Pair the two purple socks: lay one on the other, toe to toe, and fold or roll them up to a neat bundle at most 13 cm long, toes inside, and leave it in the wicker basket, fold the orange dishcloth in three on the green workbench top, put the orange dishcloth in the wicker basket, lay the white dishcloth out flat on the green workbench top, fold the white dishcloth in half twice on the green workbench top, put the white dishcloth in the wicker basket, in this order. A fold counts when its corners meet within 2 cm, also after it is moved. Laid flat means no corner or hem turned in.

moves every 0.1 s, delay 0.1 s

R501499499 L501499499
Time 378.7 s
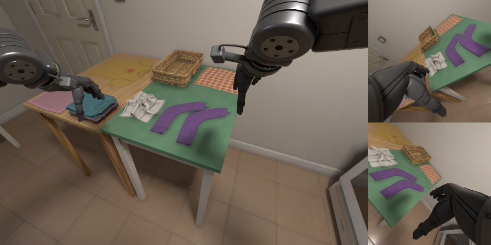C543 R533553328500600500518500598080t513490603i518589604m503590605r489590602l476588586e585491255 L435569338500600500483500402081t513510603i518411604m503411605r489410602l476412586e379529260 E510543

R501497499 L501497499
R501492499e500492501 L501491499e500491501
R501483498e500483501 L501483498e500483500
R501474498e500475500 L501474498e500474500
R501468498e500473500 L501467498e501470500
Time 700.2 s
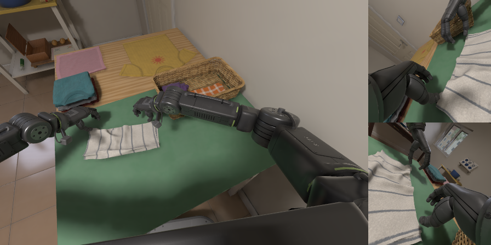C555 R460628345479597510413476543037t513514605i518564606m503564605r489564603l477566591e560587304 L414627336509597521461523411035t513484605i518437605m504436605r490436602l477434592e375564241 E492555

hold
hold
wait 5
R500504499 L501505500
R500509499 L500511500
R500513498 L500515501
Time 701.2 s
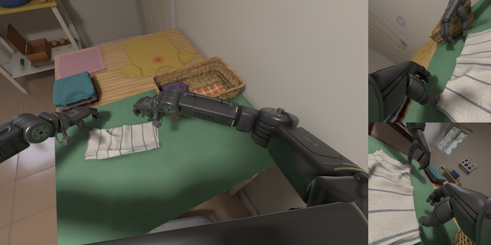C555 R460629346478597511413476543037t513514605i518564606m503564605r489564603l477566591e559587304 L414628337510597522460524411035t513485605i518437605m504436605r490436602l477434592e376565241 E492555

R501514499 L499515501501500500500
R501511499 L499513501
R501509499 L500511501
hold
L501503500
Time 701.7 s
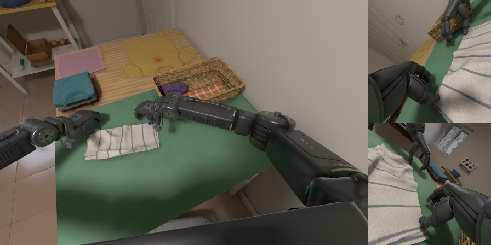C555 R460634346478597511413476543036t512515605i518564606m503564605r489564603l477566591e558589303 L413634338510597522460525412035t513485605i518437605m504436605r490436602l477434592e377568243 E492555

hold
R500503500500501501500
hold
hold
hold
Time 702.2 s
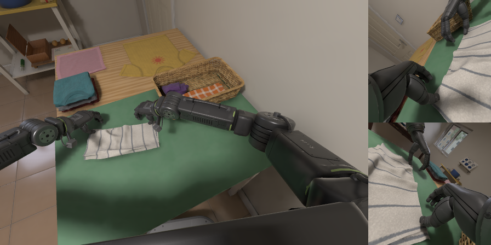C555 R459634346478597511413476543036t512515604i518564606m503564605r489564603l477566591e558589303 L413634338510597522460524411035t512484604i518437605m504436605r490436602l477434592e377568244 E492555

R502502500t501499500 Lt501501500
R505501500500499500500
R506501501 Lt501502500
R507501501
R508501501
R508501501t500496501
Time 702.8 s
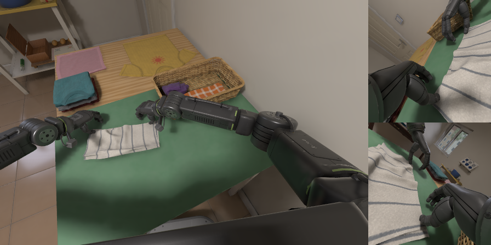C555 R461634346478597511413476543034t514517604i518564606m503564605r489564603l477566591e559589303 L413634338510597522460524411035t513485604i518437605m504436605r490436602l477434592e377568244 E492555

R506501501t499496501 Lt500501501
Rt499495501
hold
Rt498494501
Lt500502500
hold
R503502500t497493500
R505502500 L500502500
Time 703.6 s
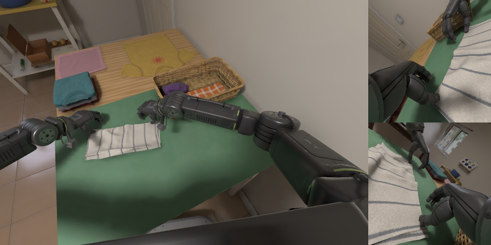C555 R463634347478597511413476543034t514517605i518564606m503564605r489564603l477566591e561589303 L413634338510597522460524411035t513485604i518437605m504436605r490436602l477434592e377568244 E492555

R506501500 L500503500
R507501500t497493500 L500503501
R508501500 L500503501500501500500t499502501
R508501500 Lt498502501
R507501500t498494500 L500504501
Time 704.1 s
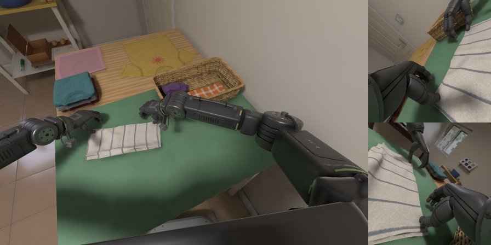C555 R465634347478597511413476543036t512515605i518564606m503564605r489564603l477566591e562588303 L413634338510597522460524412035t514485605i518437605m504436605r490436602l477434592e377568244 E492555

Lt497503500
hold
Lt496503500
R501501500500501500500 Lt496504500
Lt495504500
Rt499495500
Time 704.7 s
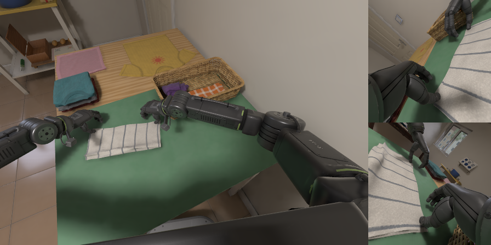C555 R466634347478597511413476543037t512514604i518564606m503564605r489564603l477566591e563588303 L412634339510597522460524412035t514484605i518437605m504436605r490436602l477434592e377568244 E492555

hold
L501502499t495505500i500498500m500499500r500499500l500499500
L501494499
L502486498500501500500t495506500
L508481498499508501500t495505500
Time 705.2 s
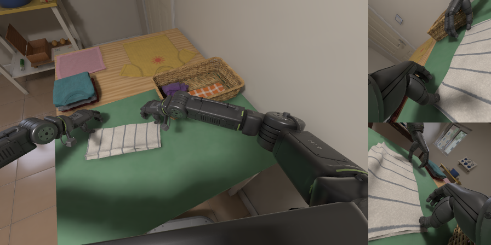C555 R466634347478597511413476543037t512514604i518564606m503564605r489564603l477566591e563589302 L412633338510597522460524412038t511487604i518435605m504436605r490435602l477434592e377568244 E492555

R502501499t499497501 L516481497497515503500t501500500
L524486497495523504500t503497500
L529490496494527505500e506500520
Rt499497500e500497502 L530493496494530505500
L530495496494530506500t501499500
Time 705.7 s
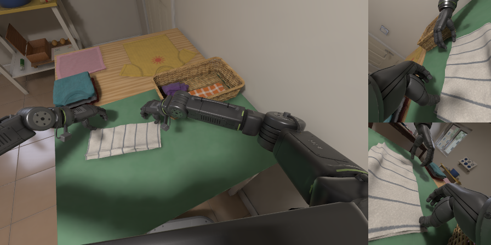C555 R466634347478597511413476543037t512514605i518564606m503564605r489564603l477566591e564589302 L420628337510599513437517424039t512487604i518435605m504436605r490435602l477434592e377566247 E492555

L531497497495530506500
L532500497495530506500
Rt499498500 L533502498496530505500
L534505498497529505500
L532507498498526505500
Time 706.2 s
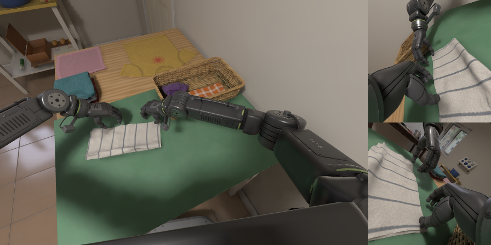C555 R466634346478597511413476543037t512514605i518564606m503564605r489564603l477566591e564588303 L433628336505600503409506458039t512487604i518435605m504436605r490435602l477434592e383568258 E492555

L527507498499521504500
Rt499498500 L518505499499514503500
hold
hold
Rt499499500
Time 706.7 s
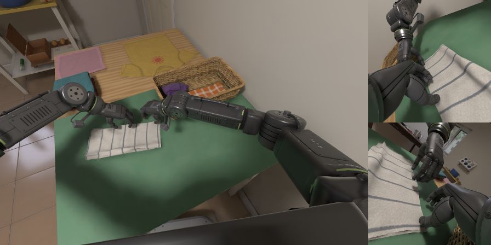C555 R466634346478597511413476543037t513514604i518564606m503564605r489564603l477566591e564588303 L441630335501600500402501481039t512486604i518435605m504436605r490435602l477434592e389571267 E492555

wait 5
L500500500
hold
Rt499499500
L501500499
hold
hold
L493496494500489499500t500505500i500494500m500494500r500494500l500495500
Rt499500501 L485492490500479499500t500511500i500489500m500489500r500489500l500489499
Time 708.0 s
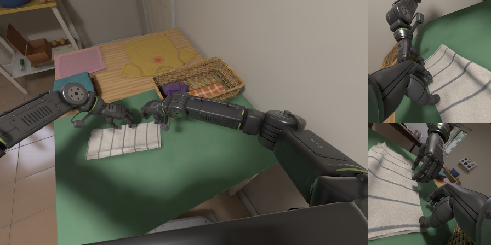C555 R466634346478597511413476543037t513515604i518564606m503564605r489564603l477566591e564588303 L441630335501600500402501481039t512487604i518435605m504435605r490435602l477433592e389571267 E492555

L478490486501470498500e475486467
L477490484501468498500e475483464
L478493484501467499500
Rt500499500 L481495485500467499500
L484497486500467499500l500501500
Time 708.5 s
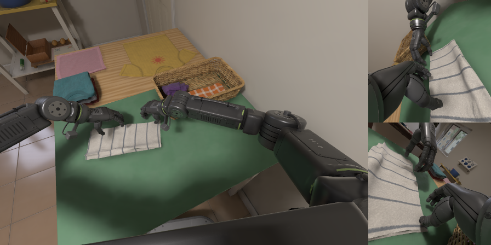C555 R466634346478597511413476543036t512515605i518564606m503564605r489564603l477566591e564588303 L432627330502600502419503441060t512497604i518424605m504425605r490424602l477423591e380566254 E492555

L486499486499467499500
L488500486499468500500
Rt500499500 L488501486499468500500l500501501
Rt500499499 L488501486500467500500
L488501486500467500500
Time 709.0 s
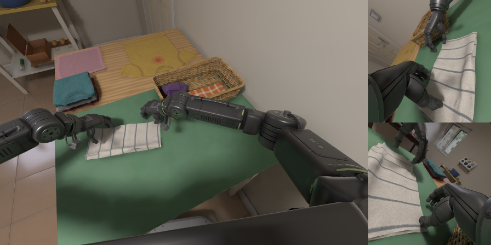C555 R466634346478597511413476543036t512515605i518564606m503564605r489564603l477566591e564588303 L426627324501600502455502411060t512498604i518424605m504425605r490424602l477424591e375562244 E492555

L488501487500467500500l500499500
L487502487500467500500
L487502486500466501500
L488502486499467501500
Rt500500501 L489504488499469500500
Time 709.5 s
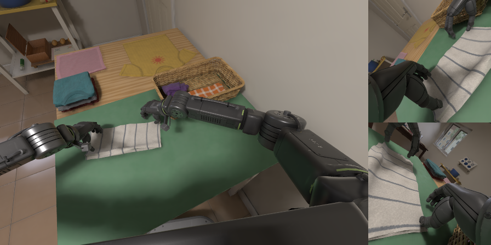C555 R466634346478597511413476543036t512515604i518564606m503564605r489564603l477566591e564588303 L420628318500600502502502400060t512498604i518424605m504425605r490424602l477424591e374563238 E492555

L491506490499474500500
L494505493500482500500
hold
hold
hold
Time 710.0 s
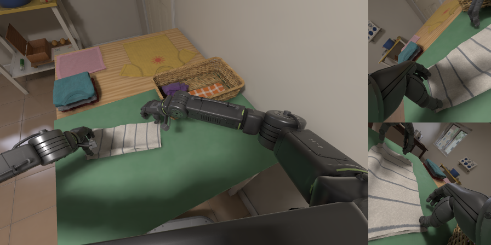C555 R466634347478597511413476543036t512515605i518564606m503564605r489564603l477566591e564588303 L417630315500600501531501405060t512498604i518424605m504425605r490424602l477424591e375566237 E492555

Rt501500500
L501500500
L501502500
L501506500
L501510499
L501512499
L501512500500501501500
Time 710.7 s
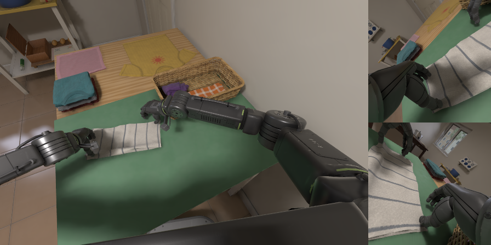C555 R466634347478597511413476543036t513515604i518564606m503564605r489564603l477566591e564588303 L417632315500600501531501405060t512498604i518424605m504425605r490424602l477424591e375567238 E492555

L500511500e502503505
L500509500
hold
Rt500499500 L501503499
Lt501499500
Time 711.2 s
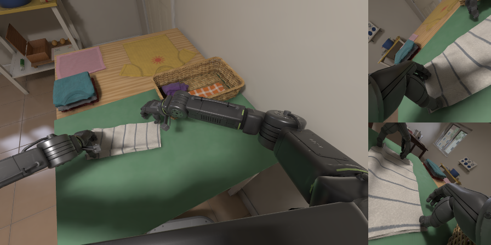C555 R466634347478597511413476543036t513515604i518564606m503564605r489564603l477566591e564588303 L416636315499600501530502405060t512498604i518424605m504425605r490424602l477424591e375568239 E492555

Lm500499501
Lm500498501
Lt501502500i500497500m500495501r500497500l500497499
L501502500t501508500i500492500m500488500r500492500l500493497
L500502502t501510500i500492500m500486500r500492500l500493497
L500502503499501499500t501510499m499486500l500495497
L500502504t501508499i500498500m499489500
L500502503499501499500
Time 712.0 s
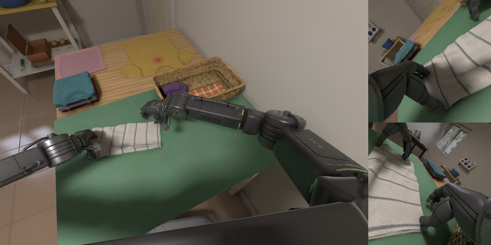C555 R466634347478597511413476543036t513515604i518564606m503564605r489564603l477566591e564588303 L416636316499600501530501405076t513504605i518416605m503415605r489416602l477417588e376568239 E492555

L500502503499501499500t500501500m500496500r500499500
L500502502t499498501m501499500
Rt501498501 Lt499496501m501501500
Li500501500m501502501
Lm501503501
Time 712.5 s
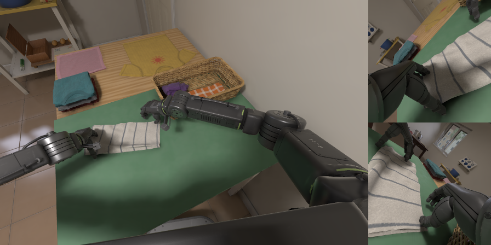C555 R466634347478597511413476543036t513515604i518564606m503564605r489564603l477566591e564588303 L416636318500600501529501404081t513508604i518415605m503409605r489415602l477418589e376568240 E492555

Lt500498500m501501501r500501500l499498499
Lt500494501i500503501m501503501r500504500l499500500
Rt501498500 L501498499t500489502i500506501m501505501
L501493499t500489502r500503500
L501485499i500505501m500505501l500499500
L501476499m500503500r500501500
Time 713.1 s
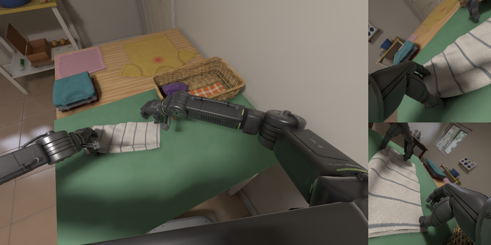C555 R466634347478597511413476543036t513515605i518564606m503564605r489564603l477566591e564588303 L416635317500600501529500404066t513496606i518421606m504414605r489419602l477420590e376568240 E492555

Rt500498500 L503474503500506500500t500498500
L508479508500517500500i500501500m500501500r500501500
L511486512500525500500t500510498i500496499m500502500r500501500l500501500
L509492510500521500500t500505498i500502499m500507500r500507500l500506502
Rt500498500 L506496506500512500500t500498498i500507499m500511500r500511500l500508502
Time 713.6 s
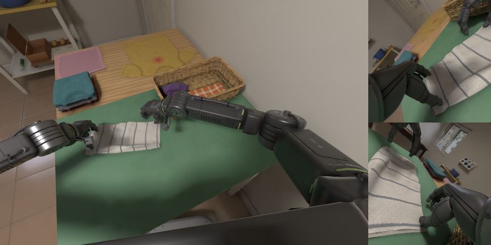C555 R466634347478597511413476543036t513515605i518564606m503564605r489564603l477566591e564588303 L419626320500600500510500401065t513497606i518421606m503417605r490420602l477420590e375564239 E492555

Lt500493499m500512500r500511500l500510502
Lt500491500i500509500m500512500r500506500
Rt500499500 L501499499t500499500i500499500m500501500l500502500
R501499499 Lt500494500i500502500m500501500r500503500l500502500
Lt500489499i500505499m500502499r500504500l500503500
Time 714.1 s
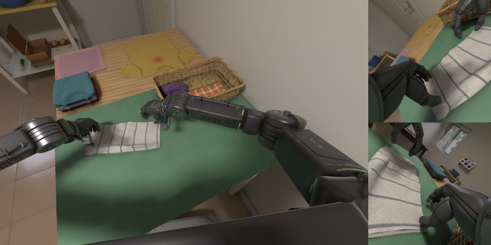C555 R466634347478597511413476543036t513515604i518564606m503564605r489564603l477566591e564588303 L419626321500600500503500400048t513491605i518429606m503430606r490431602l477430592e375563240 E492555

hold
Lt500491498i500506499m500505499
Lt500493499i500506500m500505500
L502499501500502500500t500506501i500500501m500502501
L505497504501509500500
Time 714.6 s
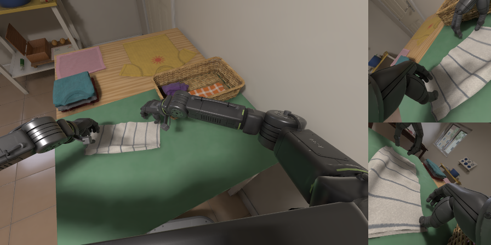C555 R466634346478597511413476543037t513515604i518564606m503564605r489564603l477566591e564588303 L419626321500600500504500400028t513478603i518438605m504436605r490435602l477433592e375563239 E492555

L509494508501517501500
L512493511501525501500i500499500
L514493513500530500500
L516494515500532500500
Rt501500500 L517494515500533500500
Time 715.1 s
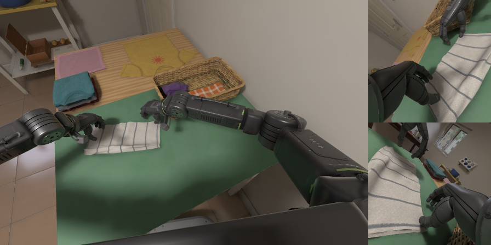C555 R466634346478597511413476543037t513515604i518564606m503564605r489564603l477566591e564588303 L423624325500600500474500403038t513486605i518436606m504435606r490435602l477433592e375563242 E492555

L517496514500533500500
L517498512500534500500
L517499512500534500500
L517500511501534500500
L518501511501533499500
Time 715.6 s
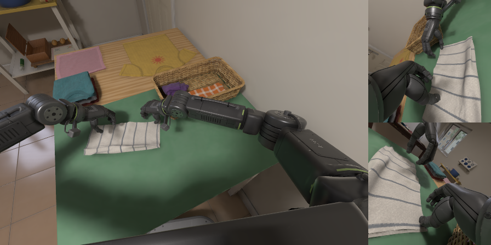C555 R466634346478597511413476543036t513515604i518564606m503564605r489564603l477566591e564588303 L430623331500600499432499427038t513486605i518435606m504435606r490435602l477433592e378564250 E492555

Rt500500501 L518503510500533499500
L519503510500533500500
L519503511501534500500e523509535
Rt499500500 L518503511501534500500
L516503510501530500500
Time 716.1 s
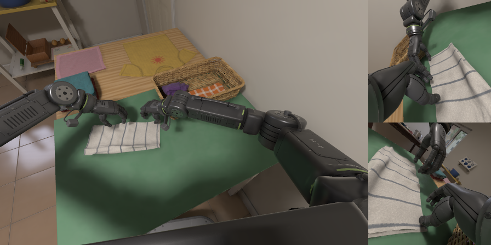C555 R466633346478597511413476543036t513515605i518564606m503564605r489564603l477566591e564588303 L437625336500600500405500468038t513486605i518435606m504435606r490435602l477433592e385568262 E492555

Rt500500499 L511502506500520500500
Rt500500499 L507500502500510500500
hold
L501499499
hold
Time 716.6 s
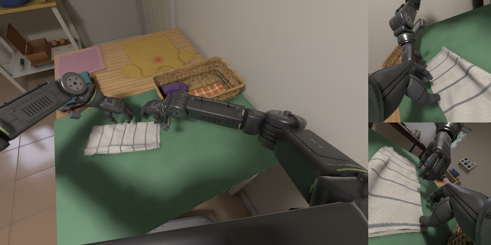C555 R466634346478597511413476543036t513515604i518564606m503564605r489564603l477566591e564588302 L441626338501600500400501490038t513486605i518435606m504435606r490435602l477433592e391570270 E492555

Rt500499500i500501500m500501500r500501500l500501500
R501497499
R501493499
R501487499
R501483499
R502482488499494498500
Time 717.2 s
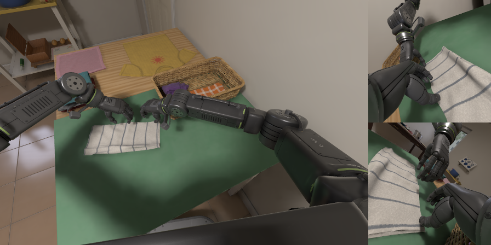C555 R466631346478597511413476543037t513515604i518565606m503565605r489565603l477567591e564587303 L441626338501600500401501490038t513486605i518435606m504435606r490435602l477433592e391570270 E492555

R505485471498486494500
R506488456498479491500
R506490447497474488500
R498491446497473488500
R488493450497475489500
